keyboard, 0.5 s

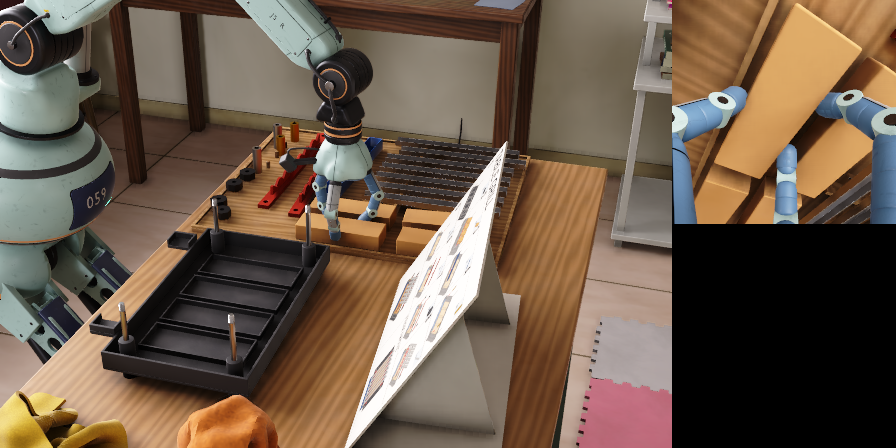R 6 769 1401, 0 100 -1, 31 1 95, 56, tips 0 -39 147, 28 19 145, -28 19 145. Base. Camera 1585, 0 48 87, 100 1 0

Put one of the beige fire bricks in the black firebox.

> a5 r49 s9 x26 thumb 0 6 -3 index -6 -2 -2 middle 6 -2 -3
